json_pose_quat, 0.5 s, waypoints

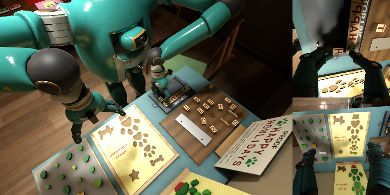R 372 -289 265, 0 0 -100, 0 100 0, 126, tips 0 -75 146, 12 74 147, -12 74 147. L 330 21 52, 25 -1 -97, 97 0 25, 40, tips 0 28 146, 12 -29 147, -12 -29 147. Base. Camera 587 -270 664, -43 32 -85, 63 78 -3
{"right": {"position": [0.372, -0.289, 0.265], "rotation": [0.000, 0.001, 1.000, 0.001], "gripper": 0.126, "thumb": [0.000, -0.075, 0.146], "index": [0.012, 0.074, 0.147], "middle": [-0.012, 0.074, 0.147]}, "left": {"position": [0.330, 0.021, 0.052], "rotation": [0.093, 0.701, 0.701, 0.087], "gripper": 0.040, "thumb": [0.000, 0.028, 0.146], "index": [0.012, -0.029, 0.147], "middle": [-0.012, -0.029, 0.147]}, "base": [0.000, 0.000, 0.000]}

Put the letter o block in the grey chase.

{"right": {"position": [0.371, -0.289, 0.265]}, "left": {"position": [0.330, 0.022, 0.076], "rotation": [0.089, 0.702, 0.701, 0.083], "gripper": 0.041, "index": [0.012, -0.028, 0.146], "middle": [-0.012, -0.028, 0.146]}, "base": [0.001, 0.000, 0.000]}
